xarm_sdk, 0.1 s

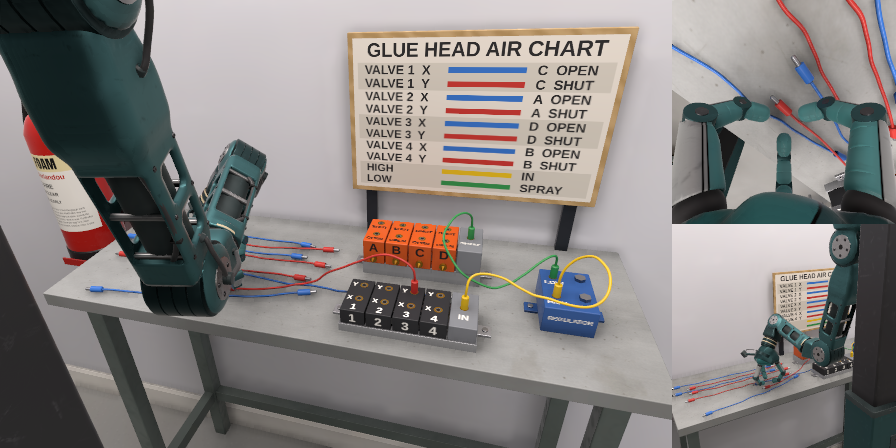R 390 158 29, 5 0 -100, 46 -89 2, 36, tips 0 -26 137, 23 13 137, -23 13 136. Base. Camera -189 -326 534, 80 35 -48, 37 -93 -5
arm.set_servo_cartesian([390.2, 157.6, 28.7, 178.7, -2.6, 27.2])
arm.set_gripper_position(210)
arm.move_thumb(0.0, -26.4, 136.8)
arm.move_index(23.0, 13.3, 136.6)
arm.move_middle(-23.0, 13.3, 136.3)
base.move(0.0, 0.0, 0.0)

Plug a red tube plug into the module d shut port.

arm.set_servo_cartesian([390.2, 158.2, 23.6, 178.9, -2.7, 26.7])
arm.set_gripper_position(175)
arm.move_thumb(0.0, -21.4, 136.8)
arm.move_index(19.5, 11.3, 136.6)
arm.move_middle(-20.0, 11.8, 136.3)
base.move(-0.1, 0.0, 0.0)
